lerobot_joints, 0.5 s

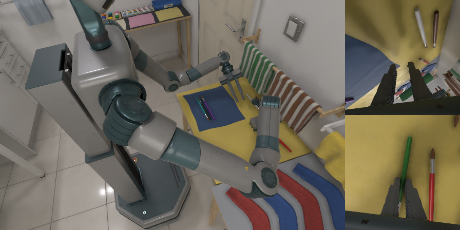R joints 54 32 -68 91 53 -88 -32, 650 -188 774, 14 -1 -99, 99 -8 14, 11. L joints 29 4 -1 77 60 -95 72, 662 56 809, 7 -83 -56, 85 -24 46, 26. Torso joints 736. Base. Camera 132 -585 1641, 12 63 -77, 95 -30 -9
{"right_j1.pos": 54.0, "right_j2.pos": 31.6, "right_j3.pos": -67.7, "right_j4.pos": 91.4, "right_j5.pos": 53.0, "right_j6.pos": -87.6, "right_j7.pos": -32.1, "right_grip.pos": 9, "left_j1.pos": 29.3, "left_j2.pos": 3.9, "left_j3.pos": -1.1, "left_j4.pos": 76.6, "left_j5.pos": 60.2, "left_j6.pos": -94.8, "left_j7.pos": 71.8, "left_grip.pos": 20, "t1.pos": 736.2, "forward.pos": 0.0, "left.pos": 0.0, "turn_left.pos": 0.0}

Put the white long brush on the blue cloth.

{"right_j1.pos": 54.0, "right_j2.pos": 31.5, "right_j3.pos": -67.7, "right_j4.pos": 91.2, "right_j5.pos": 53.2, "right_j6.pos": -87.6, "right_j7.pos": -32.3, "right_grip.pos": 7, "left_j1.pos": 27.2, "left_j2.pos": 0.1, "left_j3.pos": 7.1, "left_j4.pos": 71.6, "left_j5.pos": 63.4, "left_j6.pos": -91.4, "left_j7.pos": 85.8, "left_grip.pos": 20, "t1.pos": 736.1, "forward.pos": 0.0, "left.pos": 0.0, "turn_left.pos": 0.0}
